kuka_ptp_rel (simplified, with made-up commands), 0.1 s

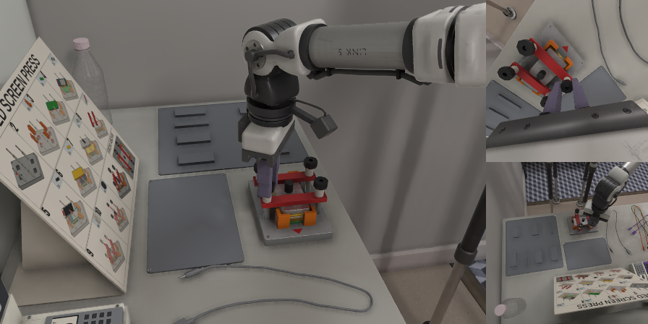R joints -78 99 103 120 88 74 155, 634 142 836, 0 0 -100, 27 96 0, 21. Torso joints 625. Base. Camera 619 706 1268, 8 -82 -57, -100 -10 0

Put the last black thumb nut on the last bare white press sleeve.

PTP_REL {A1 -0.02, A2 0.02, A3 -0.01, A4 0.03, A5 0.00, A6 0.00, A7 0.15}
GRIP(35.9)
